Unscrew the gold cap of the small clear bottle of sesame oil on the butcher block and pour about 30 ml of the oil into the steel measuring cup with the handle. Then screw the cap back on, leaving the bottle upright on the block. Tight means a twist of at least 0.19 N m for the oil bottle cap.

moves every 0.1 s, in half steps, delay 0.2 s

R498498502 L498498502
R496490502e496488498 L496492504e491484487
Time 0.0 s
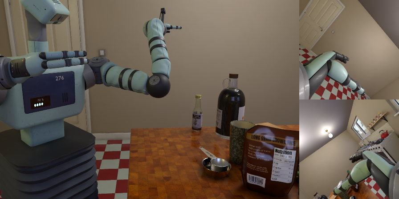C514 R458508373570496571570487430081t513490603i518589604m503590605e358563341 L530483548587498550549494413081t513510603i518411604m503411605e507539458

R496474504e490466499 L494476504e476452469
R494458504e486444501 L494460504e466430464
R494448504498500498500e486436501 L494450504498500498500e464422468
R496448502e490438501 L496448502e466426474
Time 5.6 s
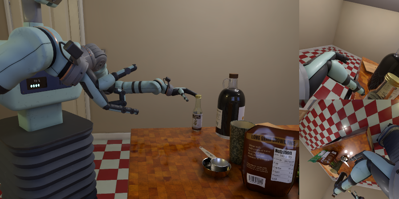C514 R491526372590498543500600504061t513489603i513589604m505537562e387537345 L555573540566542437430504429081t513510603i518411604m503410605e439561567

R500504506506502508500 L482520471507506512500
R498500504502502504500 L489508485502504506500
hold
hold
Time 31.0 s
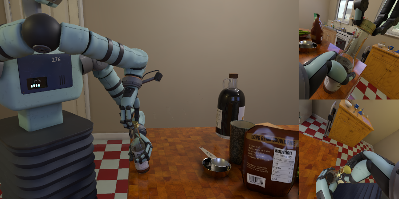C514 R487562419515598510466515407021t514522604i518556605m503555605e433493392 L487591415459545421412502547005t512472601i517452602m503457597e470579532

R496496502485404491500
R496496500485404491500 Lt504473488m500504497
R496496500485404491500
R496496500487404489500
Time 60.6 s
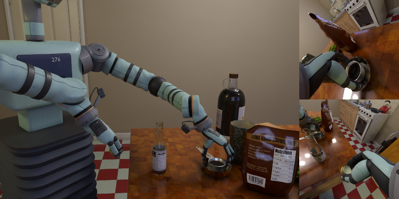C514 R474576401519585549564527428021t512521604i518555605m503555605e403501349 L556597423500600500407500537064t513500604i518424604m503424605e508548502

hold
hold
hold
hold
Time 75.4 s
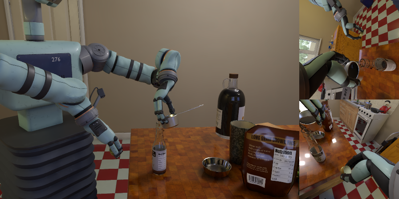C514 R474576401519585549564527428022t513521605i517555605m504555605e403501349 L514557418532593480553500585049t512492604i518431605m504430605e510540513

hold
hold
hold
hold
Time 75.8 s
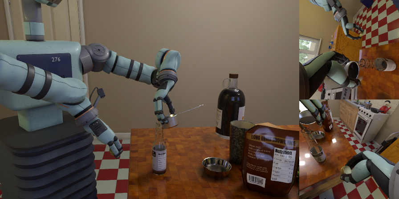C514 R474576401519585549564527428022t512521605i517555605m504555605e403501349 L514557418532593480553500585049t512492604i518431605m504430605e510540513

hold
hold
hold
hold
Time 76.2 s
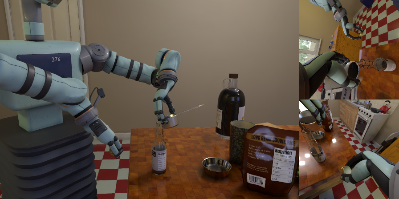C514 R474576401519585549564527428022t512521605i518555605m504555605e403501349 L514557418532593480553500585049t512492604i518431605m504430605e510540513

hold
Rt503522493
hold
hold
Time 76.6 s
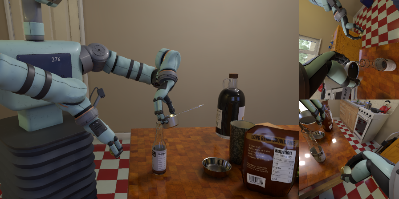C514 R474576401519585549564527428022t512521605i518555605m504555605e403501349 L514557418532593480553500585049t512492604i518431605m504430605e510540513

Lt502482498
L496494500
L494492500
L494490502
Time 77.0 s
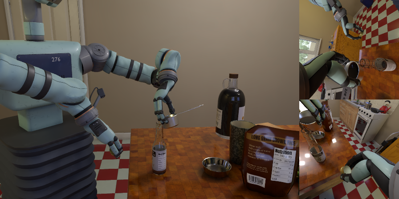C514 R474576401519585549564527428022t513521605i518555605m504555605e403501349 L514557418532593480553500585049t513492605i518431605m504430605e510540513

L492488502
L492486502
L492486502
L492488502
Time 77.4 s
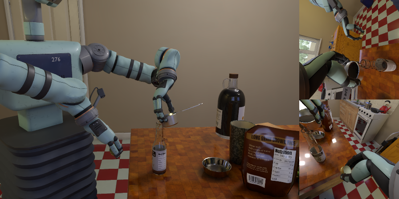C514 R474576401519585549564527428022t513521605i518555605m504555605e403501349 L513555419532593480552500585049t513492605i518431605m504430605e511539513

hold
hold
L496496500
L496496500498500498500
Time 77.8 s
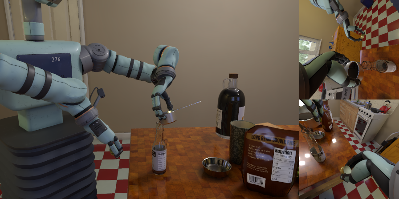C514 R474576401519585549564527428022t513521605i518555605m504555605e403501349 L512554419532593480553500585049t513492605i518431605m504430605e511538514

hold
L496496500500500498500
L496496500500500498500
hold
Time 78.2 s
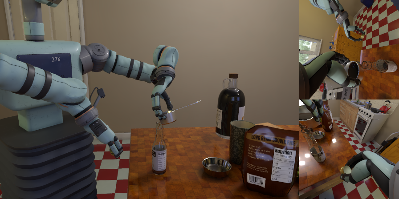C514 R474576401519585549564527428022t513521605i518555605m504555605e403501349 L512554419533592479553500585049t513492605i518431605m504430605e511538514

L496498500498500498500
hold
L496496500500500498500
L496496500500500498500
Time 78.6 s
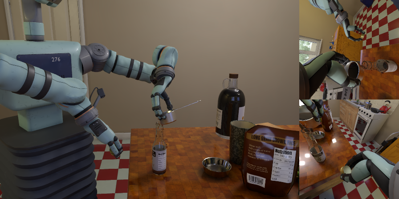C514 R474576401519585549564527428022t513521605i518555605m504555605e403501349 L512554419534592479553500585049t513492605i518431605m504430605e510539514

hold
L498498500500500498500
hold
L496496500
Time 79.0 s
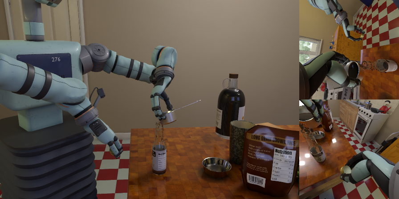C514 R474576401519585549564527428022t513521605i518555605m504555605e403501349 L512554419535591479553500585049t513492605i518431605m504430605e510539514

hold
Lt500482498
hold
hold
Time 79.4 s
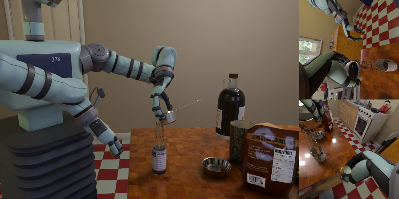C514 R474576401519585549564527428022t513521605i518555605m504555605e403501349 L512554419535591479553500585049t513492605i518431605m504430605e510539514

hold
hold
hold
hold
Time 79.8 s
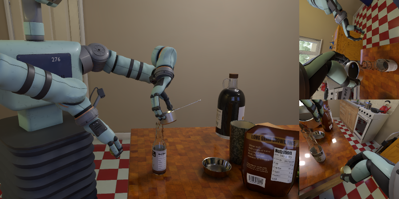C514 R474576401519585549564527428022t513521605i518555605m504555605e403501349 L512554419535591479553500585049t513492605i518431605m504430605e510539514

hold
hold
hold
hold
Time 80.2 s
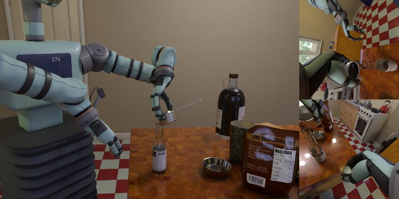C514 R474576401519585549564527428022t513521605i518555605m504555605e403501349 L512554419535591479553500585049t513492605i518431605m504430605e510539514

hold
hold
hold
hold
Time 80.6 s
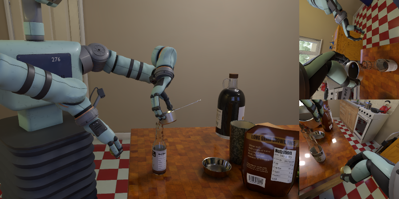C514 R474576401519585549564527428022t513521605i518555605m504555605e403501349 L512554419535591479553500585049t513492605i518431605m504430605e510539514

hold
hold
hold
hold
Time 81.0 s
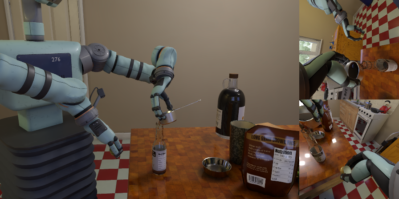C514 R474576401519585549564527428022t513521605i518555605m504555605e403501349 L512554419535591479553500585049t513492605i518431605m504430605e510539514

hold
hold
hold
hold
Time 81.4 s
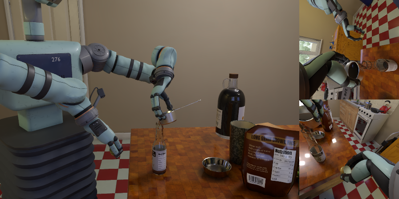C514 R474576401519585549564527428022t513521605i518555605m504555605e403501349 L512554419535591479553500585049t513492605i518431605m504430605e510539514

hold
hold
hold
hold
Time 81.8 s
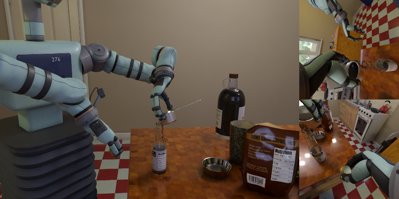C514 R474576401519585549564527428022t513521605i518555605m504555605e403501349 L512554419535591479553500585049t513492605i518431605m504430605e510539514

L496496502
L494494502
L492496502
L492496502
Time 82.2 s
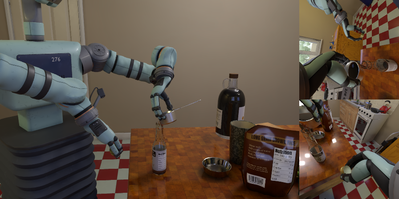C514 R474576401519585549564527428022t513521605i518555605m504555605e403501349 L512554419535591479553500585049t513492605i518431605m504430605e510539515

L492496504
L492496504
L492498502
hold
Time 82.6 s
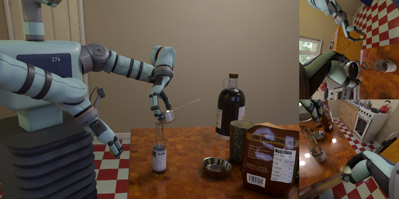C514 R474576401519585549564527428022t513521605i518555605m504555605e403501349 L511554420535591479552500585049t513492605i518431605m504430605e510539515

L494496500
L494496500
hold
L496498502498500498500
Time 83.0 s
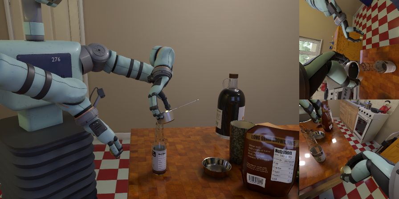C514 R474576401519585549564527428022t513521605i518555605m504555605e403501349 L510554420535591479553500585049t513492605i518431605m504430605e510539516

hold
L496496500
L496496500500500498500
hold
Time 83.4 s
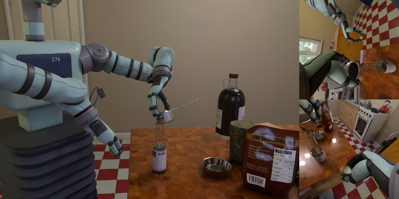C514 R474576401519585549564527428022t513521605i518555605m504555605e403501349 L510554420536591478553500585049t513492605i518431605m504430605e510539516

L496496500498500498500
hold
L496496502500500498500
L496498502500500498500
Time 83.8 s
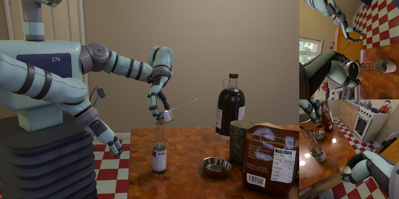C514 R474576401519585549564527428022t513521605i518555605m504555605e403501349 L510554420537590477552500585049t513492605i518431605m504430605e510539516

L496498500
hold
hold
hold
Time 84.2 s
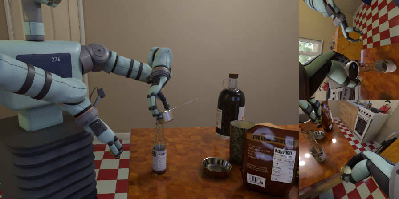C514 R474576401519585549564527428022t513521605i518555605m504555605e403501349 L510554420538590477552500585049t513492605i518431605m504430605e510539517

hold
hold
hold
hold
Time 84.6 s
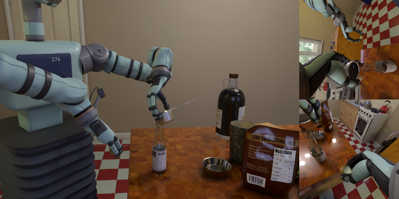C514 R474576401519585549564527428022t513521605i518555605m504555605e403501349 L510554420537590477552500585049t513492605i518431605m504430605e510539517

hold
hold
hold
hold
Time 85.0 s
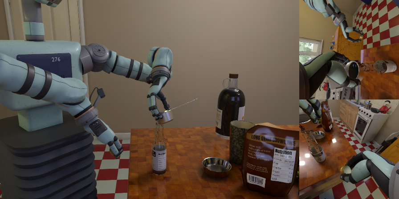C514 R474576401519585549564527428022t513521605i518555605m504555605e403501349 L510554420537590477552500585049t513492605i518431605m504430605e510539517

hold
hold
hold
hold
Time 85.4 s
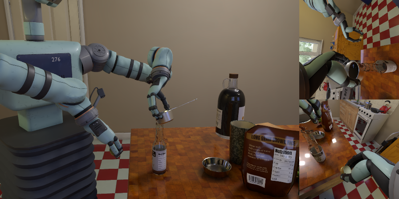C514 R474576401519585549564527428022t513521605i518555605m504555605e403501349 L510554420537590477552500585049t513492605i518431605m504430605e510539517

hold
hold
hold
hold
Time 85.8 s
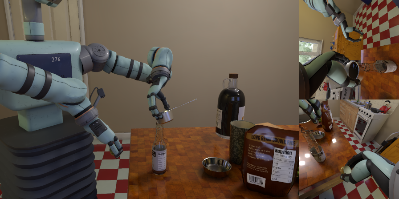C514 R474576401519585549564527428022t513521605i518555605m504555605e403501349 L510554420537590477552500585049t513492605i518431605m504430605e510539517

Rt502522492i500488496m500493497
hold
hold
hold
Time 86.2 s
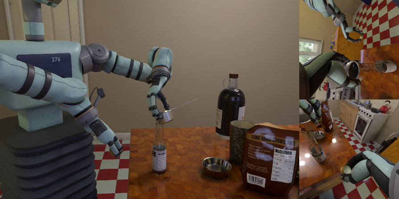C514 R474576401519585549564527428021t513521605i518555605m504555605e403501349 L510554420537590477552500585049t513492605i518431605m504430605e510539517

hold
hold
hold
hold
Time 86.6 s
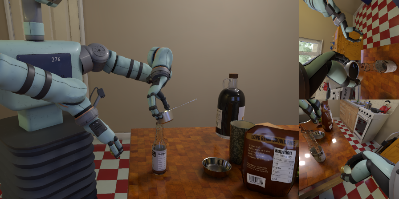C514 R474576401519585549564527428021t513522604i519556605m504556605e403501349 L510554420537590477552500585049t513492605i518431605m504430605e510539517

hold
hold
hold
L498496500500500498500
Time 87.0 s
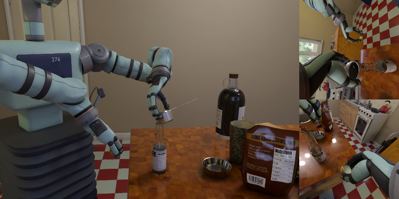C514 R474576401519585549564527428021t513522604i519556605m504556605e403501349 L510554420537590477552500585049t513492605i518431605m504430605e510539517

hold
L498496498
hold
L496496500498500498500
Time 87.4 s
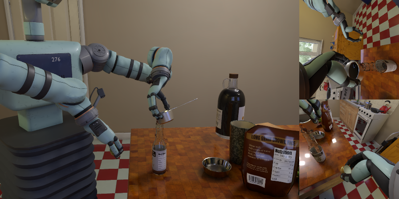C514 R474576401519585549564527428021t513522604i519556605m504556605e403501349 L510554420538589477552500585049t513492605i518431605m504430605e510539517

L496496500
hold
hold
hold
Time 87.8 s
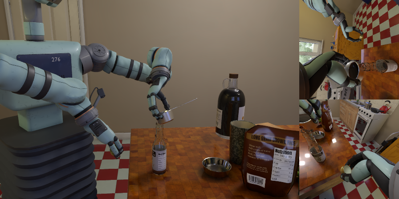C514 R474576401519585549564527428021t513522604i519556605m504556605e403501349 L510554420539589476552500585049t513492605i518431605m504430605e510540517

hold
L496496500500500498500
hold
hold
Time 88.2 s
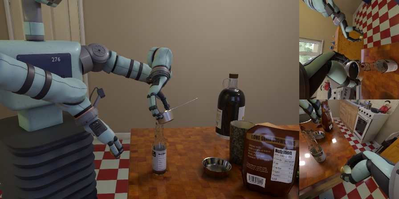C514 R474576401519585549564527428021t513522604i519556605m504556605e403501349 L510554420539589476552500585049t513492605i518431605m504430605e510540517

hold
L496496500498500498500
hold
hold
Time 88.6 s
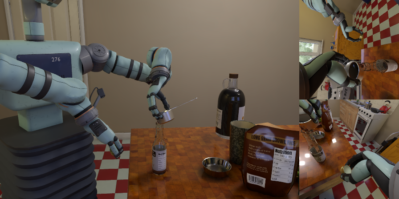C514 R474576401519585549564527428021t513522604i519556605m504556605e403501349 L510554420540589476552500585049t513492605i518431605m504430605e510540517

hold
hold
L496498500500500498500
hold
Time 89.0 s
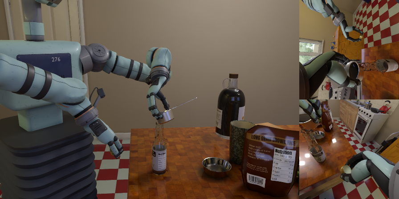C514 R474576401519585549564527428021t513522604i519556605m504556605e403501349 L510554420540588475552500585049t513492605i518431605m504430605e510540517

hold
hold
hold
L496496502498500498500
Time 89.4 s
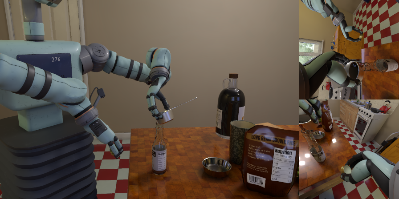C514 R474576401519585549564527428021t513522604i519556605m504556605e403501349 L510554420541588475552500585049t513492605i518431605m504430605e509540517

Rt502520494i498486496m500491497
L498496500
hold
hold
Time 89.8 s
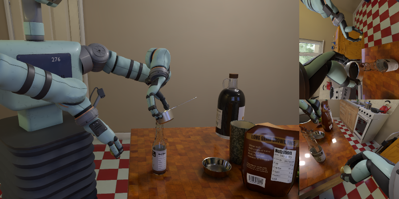C514 R474576401519585549564527428021t513522604i519556605m503556605e403501349 L510554420541587474552500585049t513492605i518431605m504430605e509541518

hold
hold
hold
hold
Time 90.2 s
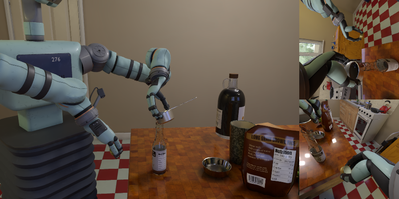C514 R474576401519585549564527428021t514521604i518556605m503555605e403501349 L510554420541587474552500585049t513492605i518431605m504430605e509541517

hold
Rt501522493i500487496m501493497
hold
hold
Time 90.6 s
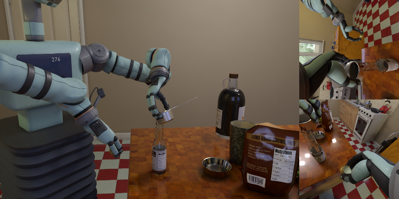C514 R474576401519585549564527428021t514521604i518556605m503555605e403501349 L510554420541587474552500585049t513492605i518431605m504430605e509541517

hold
hold
hold
hold
